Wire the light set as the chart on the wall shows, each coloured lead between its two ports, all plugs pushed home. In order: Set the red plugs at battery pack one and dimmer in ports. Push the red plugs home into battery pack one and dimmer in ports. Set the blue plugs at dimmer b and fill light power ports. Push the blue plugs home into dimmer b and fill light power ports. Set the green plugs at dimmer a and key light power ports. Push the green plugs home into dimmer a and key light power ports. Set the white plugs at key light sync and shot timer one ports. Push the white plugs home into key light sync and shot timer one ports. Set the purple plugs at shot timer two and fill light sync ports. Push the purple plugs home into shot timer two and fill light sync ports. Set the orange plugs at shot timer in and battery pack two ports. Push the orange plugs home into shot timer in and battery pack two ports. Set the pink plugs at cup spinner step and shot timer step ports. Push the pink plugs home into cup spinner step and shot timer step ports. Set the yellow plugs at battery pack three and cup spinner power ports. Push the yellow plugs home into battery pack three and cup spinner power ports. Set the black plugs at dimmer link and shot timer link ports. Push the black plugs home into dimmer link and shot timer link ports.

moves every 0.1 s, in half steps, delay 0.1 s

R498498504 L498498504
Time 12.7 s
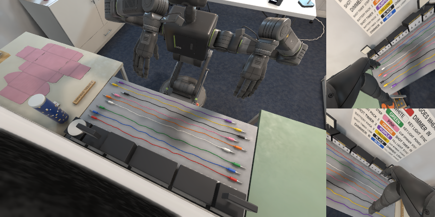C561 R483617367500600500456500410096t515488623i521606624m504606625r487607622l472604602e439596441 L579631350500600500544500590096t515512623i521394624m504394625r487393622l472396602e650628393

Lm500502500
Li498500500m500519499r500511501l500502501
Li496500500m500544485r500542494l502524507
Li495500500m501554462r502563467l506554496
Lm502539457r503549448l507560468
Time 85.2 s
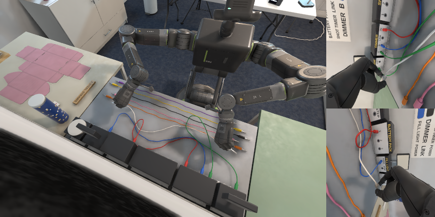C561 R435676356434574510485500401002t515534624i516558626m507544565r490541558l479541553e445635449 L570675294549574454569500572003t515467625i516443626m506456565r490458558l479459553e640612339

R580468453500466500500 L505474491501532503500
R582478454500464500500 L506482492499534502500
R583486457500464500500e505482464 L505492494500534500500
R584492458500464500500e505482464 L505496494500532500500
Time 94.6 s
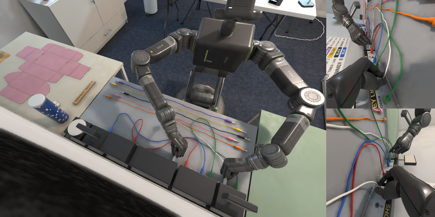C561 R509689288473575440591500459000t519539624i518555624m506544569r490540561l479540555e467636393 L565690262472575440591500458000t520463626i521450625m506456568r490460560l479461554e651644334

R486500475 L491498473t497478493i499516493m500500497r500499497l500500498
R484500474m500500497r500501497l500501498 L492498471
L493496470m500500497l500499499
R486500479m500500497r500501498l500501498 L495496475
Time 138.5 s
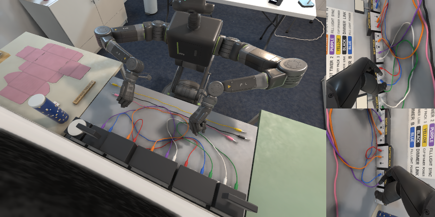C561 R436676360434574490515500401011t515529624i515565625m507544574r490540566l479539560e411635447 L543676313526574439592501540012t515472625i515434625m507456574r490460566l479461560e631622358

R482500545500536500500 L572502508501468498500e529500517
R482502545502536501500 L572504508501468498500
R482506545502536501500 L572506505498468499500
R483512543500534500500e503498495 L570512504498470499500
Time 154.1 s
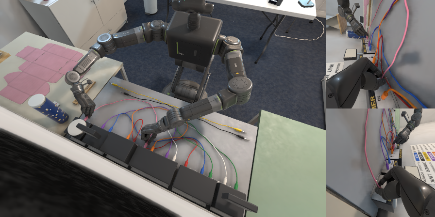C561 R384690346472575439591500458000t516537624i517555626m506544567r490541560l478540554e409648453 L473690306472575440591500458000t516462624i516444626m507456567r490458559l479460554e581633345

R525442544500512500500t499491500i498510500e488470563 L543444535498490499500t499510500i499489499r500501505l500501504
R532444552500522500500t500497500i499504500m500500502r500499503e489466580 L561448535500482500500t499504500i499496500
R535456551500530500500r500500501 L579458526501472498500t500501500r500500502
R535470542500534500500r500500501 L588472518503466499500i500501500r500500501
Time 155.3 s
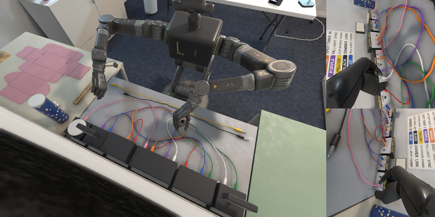C561 R400676374441574468548500412011t515528624i515566625m507543574r490540566l479539559e408640487 L523675318513574434598500520011t515471624i515435625m507457574r490460566l478461559e618619353

R530498538500538500500 L588500511501464498500
R530498538500536500500 L591500510501464498500e540502518
R528498537500536500500 L591502510501462498500e540502518
R528498537500536500500 L589500510501464498500e539504520
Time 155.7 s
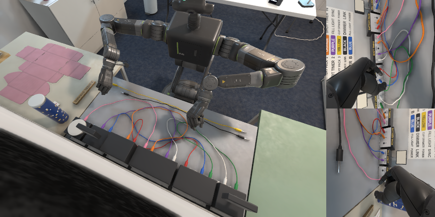C561 R406676383435574485522500403011t515528624i515566625m507543574r490540566l479539559e408640487 L542675320530574440589501546011t515471624i515435625m507457574r490460566l478461559e628621357

R528498537500538500500 L589500510501464498500e539510520
R527498539500536500500 L589500510501464498500e541514521
R527502539500536500500 L591504510501464498500e542514524
R527506539500536500500 L591508510500464500500e543516526
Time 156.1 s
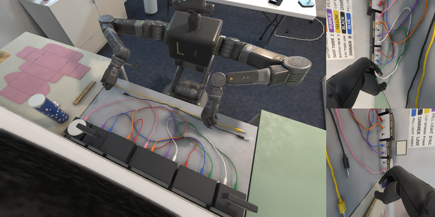C561 R411676392433574503495500400011t515528624i515566625m507543574r490540566l479539559e407639483 L562676323545574451573500568011t515471624i515435625m507457574r490460566l478461559e637624362

R525512535502536501500 L586512508500464500500
R525518535502534501500 L584516507501466498500
R522520531500530500500 L572522508501470498500
R519518525500524500500 L562520507500476500500
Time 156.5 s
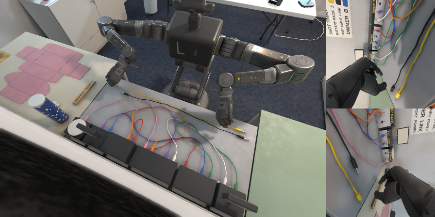C561 R417679400436574520470500405011t515528624i515566625m507543574r490540566l479539559e407638475 L581679325556575464554500584011t515471624i515435625m507457574r490460566l478461559e646629368

R512514520502518501500 L545514505500482500500
R508510515502512501500e501494480 L531510505501488498500
R504504509500506500500 L516504504501494498500
hold
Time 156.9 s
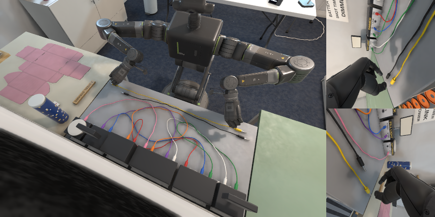C561 R419682404439574528459500409011t515528624i515566625m507543574r490540566l479539559e407638472 L590683327560575472543500590011t515471624i515435625m507457574r490460566l478461559e649632371

hold
hold
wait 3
L497498501
hold
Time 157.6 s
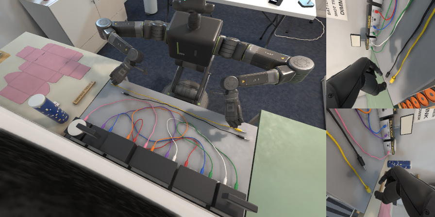C561 R419682404439574528458500409011t515528624i515566625m507543574r490540566l479539559e407638471 L590683327560575472543500590011t515471624i515435625m507457574r490460566l478461559e649632371

hold
hold
R493518505 L510516498498498499500
R486538511501500498500 L517536493498496499500
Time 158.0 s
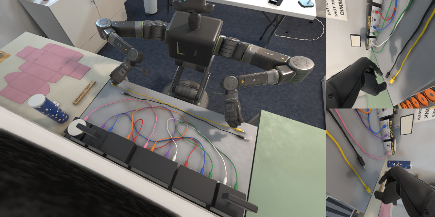C561 R419683404439574527459499409011t515528624i515566625m507543574r490540566l479539559e407638472 L590683326560574472543500590011t515471624i515435625m507457574r490460566l478461559e649633370

R479548514 L522546491500496500500
R477546515 L525544490
R477536515 L524534492500498500500
R482524513 L519524494
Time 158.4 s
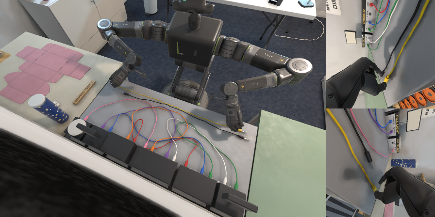C561 R415693406439574528458501409011t515528624i515566625m507543574r490540566l479539559e407642478 L595693324561574473541499591011t515471624i515435625m507457574r490460566l478461559e652637372

R490510506 L511510496e509518509
Le504514505
hold
Ri500499500
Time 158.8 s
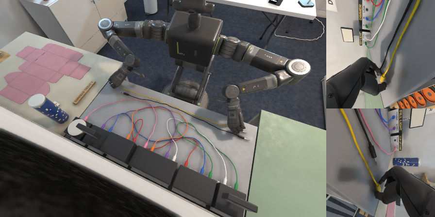C561 R413695407439574528458500409011t515528624i515566625m507543574r490540566l479539559e407643479 L597695323562574473540499592011t515471624i515435625m507457574r490460566l478461559e653639373

Rt500503500i500498500 Lt500498500i500503500
Rt500505500i500496500 Lt500496500i500505500
Rt500505500i500495500 Li500505500
Rt501505500i501495500 Lt500496500i501506500
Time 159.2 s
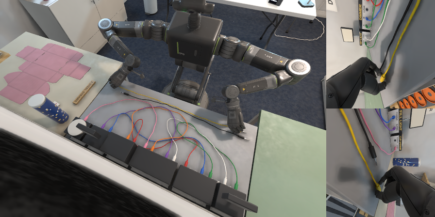C561 R413695407439574528458500409006t515532624i515563626m507543574r490540566l479539559e407643479 L597695323562574473540500592006t515468624i515438626m507457574r490460566l478461559e653639373

Rt501505500i501494500 Lt500496500i501506500
Rt500505500i501494500 Li501506500
Rt500501500i500496500 Li501505498
Rt500505498i501493497r500500499 Lt501492497i502510496m500500498r500500498l501499498
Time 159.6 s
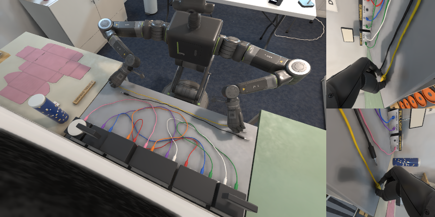C561 R413695407439574528459500409002t515535625i515561627m507543574r490540566l479539559e407643479 L597695323562574473540500592003t515467625i516442626m507457574r490460566l478461559e653639373

Rt501511496i502488495m500500497r500500497l500500498 Lt501486495i502514494m500500497r500500497
R500500504t502515495i503485494l501500497 Lt501490497i501509497m500500497r500500497l501500497
R501498503t501513496i502487496m500500497r500500497 L498496504t501495498i501505498m500500497r500500497l500500498
R511490496t501514495i502486495m500500497r500500497l501501497 L485486508m500500497r500500497l500500498
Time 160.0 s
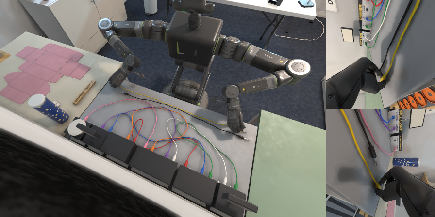C561 R413695407439574528458500409000t515536624i516559625m507543571r490540563l479539557e407643479 L597695324562574473540499592002t515466624i516442625m507456570r490460562l479461556e653639373

R521478490m500500497r500500497 L467472512499502502500m500500497r500500497l500500498
R519462480500492500500t502509497i502490497m500500497r500500497l500500498 L444460512499510502500m500500497l500499498e467470468
R512452472500482500500t501505498i501494498m500500497r500500497l500500498e501482494 L428452513500518500500
R502444470500476500500m500500497r500501498e502482510 L418448512500524500500m500499498r500499499l500499499
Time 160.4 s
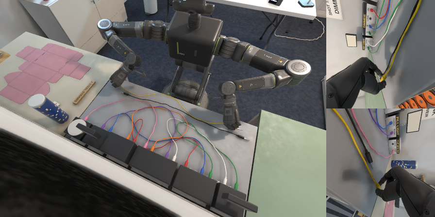C561 R416688403438574524464501407001t515535624i516559626m507544567r490540559l479539554e407640476 L586688325559574469547500588003t515467624i516442625m507456567r490460560l479460554e646634367

R496442469497474501500l500501499e502484519 L417448509500526500500
R493446470500472500500t501507498m500501499e501488525 L415450508500526500500
R491450469500470500500t501508498r499501499l500501499e503490526 L413452508500526500500r499499499l500500499
R491456469498470499500 L411454508500526500500
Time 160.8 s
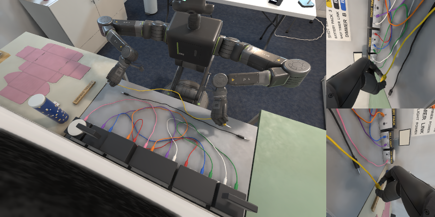C561 R415677395434574511485500401002t515535624i516559625m507544565r490541558l479541553e407637480 L567677326552574458563500578003t515467624i516442625m507455565r490459559l478459553e634625360

R493466470500470500500t501509498i501492498m500500499r500501499 L412464509500528500500
R491472469500470500500t501510497i502490497m500500498r500501499l500501499 L409470507499530502500
R491476469497472501500t501511496i502488496 L409478507500530500500t501493499
R493484470497472501500t501512496i502487496r500501499 L405486510500530500500t501494499
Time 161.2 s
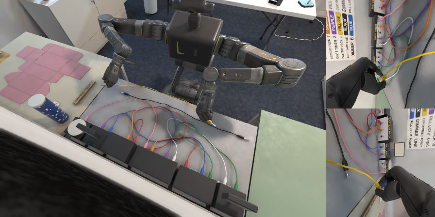C561 R413671387433574496506500400001t515536624i516559626m507545564r490542557l478542552e407637484 L546671327542574448578499562003t515467624i516442625m507455565r490458558l478459553e622620354

R493492470500470500500t501514495i502486495 L405492510499530502500
R493496470500470500500r500501499 L405496510499530502500t501493498e438490484
R493496470500472500500 L406498508500530500500t501491497i501507498m500500499r500499499e439490487
R493498470500470500500 L406498508500530500500t501490497i501508498m500500498r500499498l500499499e437496488
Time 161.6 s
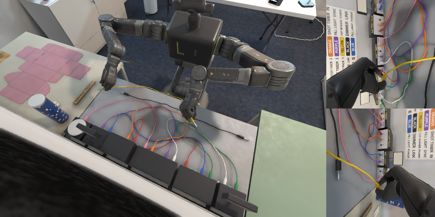C561 R411670380436574482528500404001t515536624i516559626m507545563r490543556l478542551e408638485 L524670329530574440590499544003t516466624i516442625m507455565r490458558l478459553e607617350

R493498470500470500500 L406498508501530503500t501489497i502510497e445500490
R492498471498470499500 L406496508501530503500t501489497i502512496
R493496470498470499500t502511496i502488496m500501499 L408496509499530502500t501487496i502513495m500500499
R491498469500472500500t502513496i502487495 L408498509499530502500l501500499
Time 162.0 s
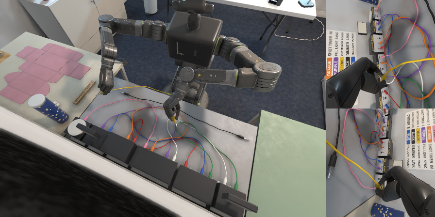C561 R409670373442575468549500413001t515536624i516559626m507545563r490543556l478542551e407638484 L503670330516574435597499523002t516466624i516442625m507455563r490457557l478458552e594618348

R492498467500472500500t502512496i502488496 L407500507499532502500t501486495i502514495r500499499e445508497
R491500469500470500500t501507498i501493498e498492481 L407500507499532502500e442508500
R493504470499470502500t501506498i501495498m500499501 L407502507499530502500e438510502
R492508467499470502500t501507498i501493498r500499501 L407506507502530501500
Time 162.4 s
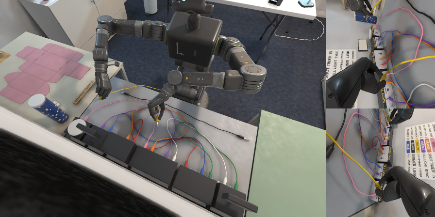C561 R407671365450574456566500425002t516535624i516559626m507545563r490543556l478542551e407637480 L481670331500574433600499500002t515465624i516442625m507455563r490457556l478458551e581619348

R490518466500470500500t500506498i500494498m500499502l500499501 L408514505502530501500
R489522463500470500500 L410522501499530502500
R491528464500470500500r500500501 L411530502499528502500
R492530467497474501500 L415534499499526502500e432530515
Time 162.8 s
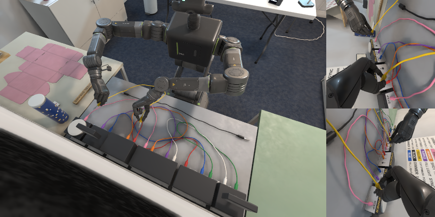C561 R405676357461575446581500441001t515535624i516560625m507544564r490542557l478541552e407639472 L460675332486575435598499479002t515465624i516442625m507455563r490457556l478458551e567625350

R491530469497476501500 L420534499499526502500
R493526474499478502500 L433530500499522502500
R496524478500482500500 L446528500499518502500
R497516483500488500500 L461520498499514502500
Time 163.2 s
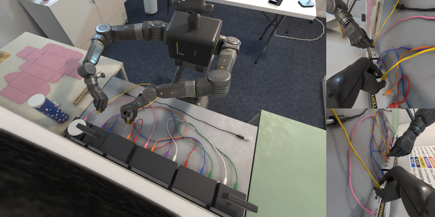C561 R403683350470574440589499455001t515535624i516560625m507544565r490542558l478541552e407643464 L444683332475574438593500463002t515465624i516442625m507455563r490457556l478458551e555632353

R499510488499492502500 L473512500500510500500
R502504496 L488504501t501489497i501512496
R502500501500498500500 Lt501493498i501508498
L504498500499500502500t501494498i501506498r500500501l500500501
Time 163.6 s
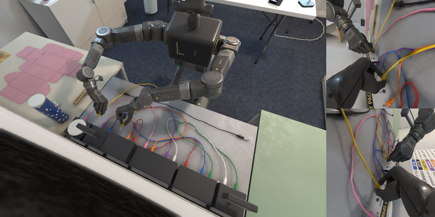C561 R403685348473574439591500459001t515535624i516560625m507544565r490542558l478541552e407644461 L440685331473574439591499459002t515466624i516442626m507455563r490457556l478458551e551635355

Lm500500501r500501501
Lr500501501
L502496501m500500502l501501501
hold
R498500499 L504500497503500499500
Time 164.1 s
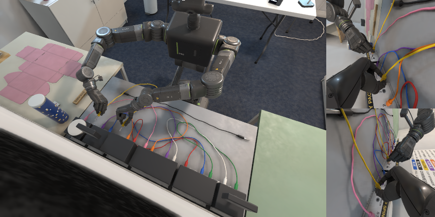C561 R403685348473574439591499459001t515535624i516560625m507544565r490542558l478541552e407644461 L440685331472574439591500459003t516466624i516442625m507455565r490458557l479459552e551635354

R488506496503498499500 L509508487503502499500
R482512495 L510514480504504497500
R482514495503498499500 L510514480505504498500
R486510497 L506508488
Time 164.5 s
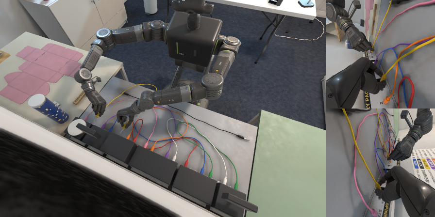C561 R399688347474576440592499460001t515535624i516560625m507544565r490542558l478541552e408646458 L441688328472576442590500457003t516466624i516442625m507455565r490458557l479459552e552638354

R492502498500498500500 L506504492
R496500498 L505502496501500498500
R496498494 L502500492
R496498491 L498498490
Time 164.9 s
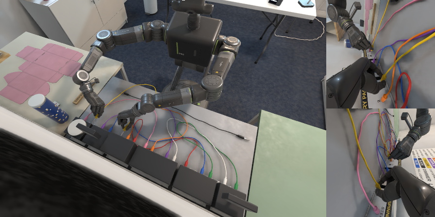C561 R397689346475576440592499461001t515535624i516560625m507544565r490542558l478541552e408646456 L441689326473577443590499456003t516466624i516442625m507455565r490458557l479459552e552640354

R498498490 L497496492
R498496490 L497496492
R498496490 L496498489
R496496489e505496478 L496498489
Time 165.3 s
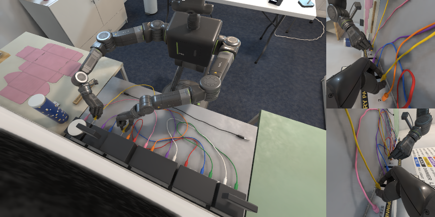C561 R396689344475576440592499461001t515535624i516560625m507544565r490542558l478541552e409647453 L440689323473577443590499456003t516466624i516442625m507455565r490458557l479459552e550641355

R497496487 L496496489e489520508
R497494492 L499496493
R501498498
hold
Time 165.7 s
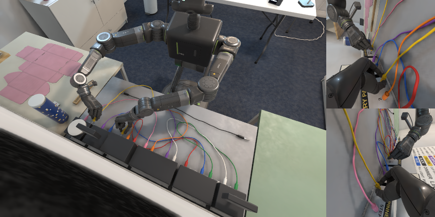C561 R395689342475576440592499461001t515535624i516560625m507544565r490542558l478541552e409646451 L439689321473577443590499456003t516466624i516442625m507455565r490458557l479459552e548644355

hold
Lt500494498r500500501
hold
hold
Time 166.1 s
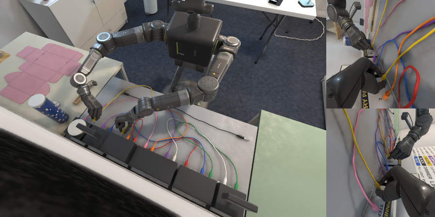C561 R395689342475576440592499461001t515535624i516560625m507544565r490542558l478541552e409646451 L439689321473577443590499456003t516466624i516442625m507455565r490458558l479459552e548644355

L504496500
hold
hold
L504496502
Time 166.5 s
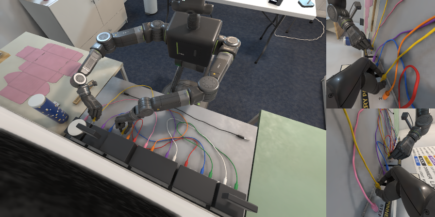C561 R395689342475576440592499461001t515535624i516560625m507544565r490542558l478541552e409646451 L439689321473577443590499456003t516466624i516442625m507455565r490458558l479459552e549644355

hold
Rt501508498i501492497 Lt500492498i501508497
R501496498t502511497i502489496r500500499 L503496499t500489497i502511496m500500499r500500499
R499496493m500501499l501501499 L500496496r500499498l500499499
R500496491i502489497 L499498493t501488497m500500498
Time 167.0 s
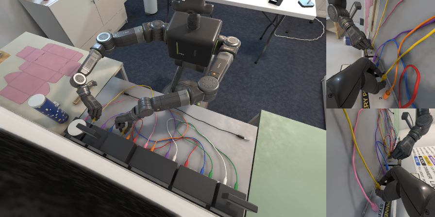C561 R395689341475576440592499461001t516536624i516559625m507545564r490542557l478541552e410646450 L439688321473577443590500456002t515466624i516442625m507455564r490458557l479459552e548644356

R497498492r499501499 L498498490
R496498491t500513495i502486495m500500499 L498498490t500486496i502514496
R496498489t500516495i502483494 L498498490t500484494i502516494
Rt500518493i503481492r500500499 L499498493t500482493i503519492
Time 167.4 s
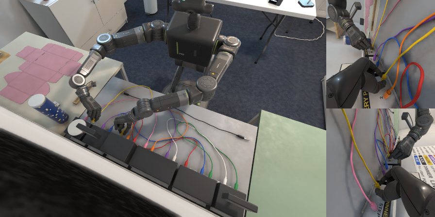C561 R394689339475576440592499461001t516536624i516559625m507545563r490543556l478542551e410647447 L438688319473577443590499456002t516465624i516442626m507455563r490457557l478458551e546645357

Rt501521492i504479491 Lt501479492i504521491
Rt501523491i504477490 L502498496499500502500t501477491i504523490
Rt501524490i504476489 Lt501475490i504523489
Rt500518493i501482492 Lt501481493i503518493
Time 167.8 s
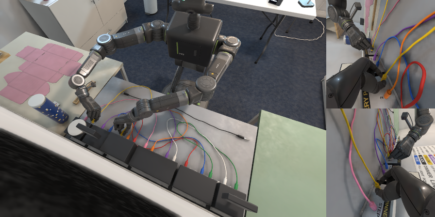C561 R394689339475576440592499461000t517536624i518558625m507545563r490543556l478542551e410647447 L438688319472577443590500456001t517465624i518443625m507455563r490457557l478458551e546645357

Rt500506498i500494498 L503498499t500494498i500507498
R502498501t500499500i501500500 L504498502500500500500t499501500i498500500
Rt500499500i501501500 L504496502t499502500i498499499
R503498504t500498500i501502500 L503496504t500502500i499499499
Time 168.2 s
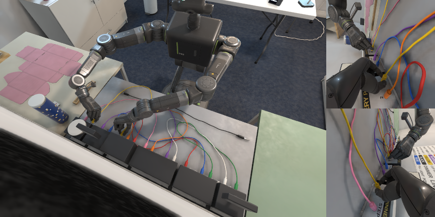C561 R394689339475576440592499461003t517534624i517560626m507545563r490543556l478542551e410647447 L438688319472577443590500456004t516467624i516441626m507455563r490457557l478458551e546645357

R504498506t500498500i500502500 L504496505t500502500i500498500
R504498509t500498500i500502500 L507498508t500503500i500497500
R509498513497502501500 L512500517497498501500t500502500
R512500520 L515502523495496502500t499500500i499497500m500500502r500502502l500501502
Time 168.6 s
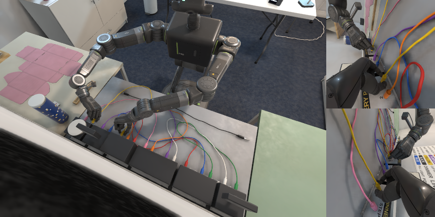C561 R394689340475576440592499461006t516532624i517563625m507545563r490543556l478542551e410647448 L438689320472577443590500456008t516470624i516439625m507455563r490457557l478458551e547645356

R515500523499502502500t499499500i499500500m500499504r500499504l500498502 L518502527494496504500m500501507r500501504l500501503e522500487
R514500521498502504500t499498500m499499506l501497503 L517502524m499500505r500501504e519508489
R510498512i499501500m499500506r500497504l500498505 L512502515499500502500m499500503l501503504
R504498505i499501500m500500502r500499505 Lm500502504r500502504l501502503
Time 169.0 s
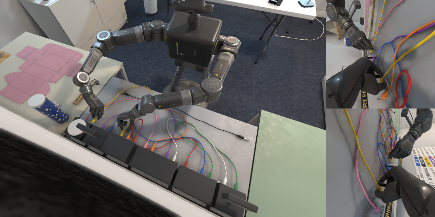C561 R397690345472574439591500459008t516530624i516563626m506544568r490541560l479539554e408647455 L441689325472574439591500458009t515470624i515437625m506456568r490459561l478460555e553644353

Rm500500502r500499505l500500503 Lm500502504l501501503
Rm500500502r500500504 Lt500501500r500501503
Rl501500502 Lm500499502r500500502l500500502
Rm500500502
Rm500500502r500500501l500500502 Lm500499502r500500501
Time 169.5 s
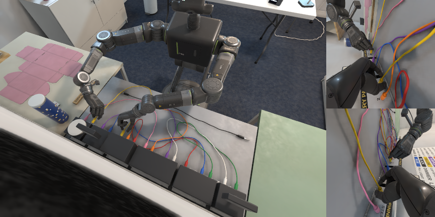C561 R397690345472574439591500459009t516530624i516564626m506544571r490540566l479539558e408647455 L441690325472574439591500458009t515470624i515437625m507457573r490460565l479462559e553644353

R506494501m500500502l500500501
Rm500500502
R504496502500502500500
Rm500500501
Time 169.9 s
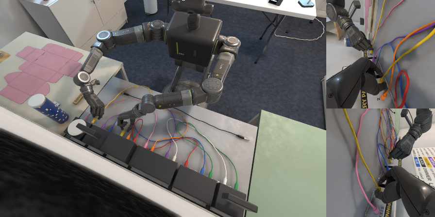C561 R397689345472574439591500459009t516530624i516564626m506544573r490540566l478539559e408647456 L441689325472574439591500458009t515470624i515437625m507457574r490460566l479462559e553644353

hold
Rt499504500i500495500 Lt500496500i501505500
R500496500 L502498501
R501496498t499504500i500494500 L500498500t500496500i501505500
Rt500504500i500494500 L501496498t499496500i500505500
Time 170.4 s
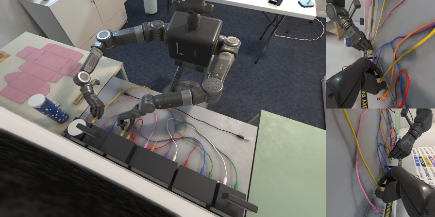C561 R397689344472574439591500458003t515533624i516560626m506544574r490540566l478539559e408647455 L441690324472574439591500458004t515467624i516441625m507457574r490460566l479462559e552644353

R503498499t501504500i501494500 Lt499496500i500505500
R501498498t500504500i501494500 L503496499t500496500i500505500
R500498496t500501500i500498499 L502498496t500496500i500501500
R497498492t500505498i501493497r500500499 L499498493t500499500i500503499
